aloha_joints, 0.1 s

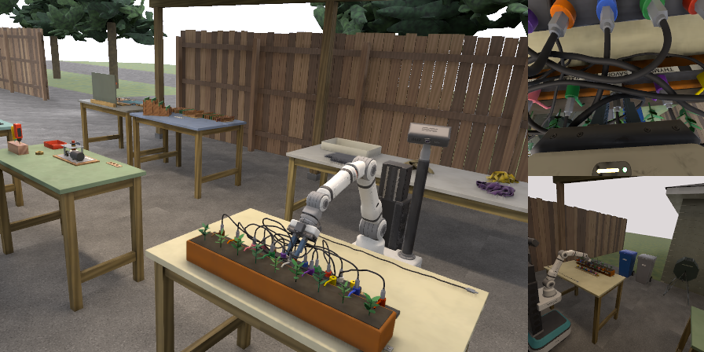R joints 0 25 82 2 33 -3, 773 3 124, 65 2 -76, -3 100 -1, 25. Torso joints 307. Base. Camera 1868 740 816, -74 -61 -29, -65 76 6
[0.001, 0.435, 1.426, 0.030, 0.572, -0.053, 0.23, 0.307, 0.000, 0.000, 0.000]

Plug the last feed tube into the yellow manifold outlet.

[-0.006, 0.419, 1.392, -0.013, 0.661, 0.024, 0.23, 0.307, 0.000, 0.000, 0.000]
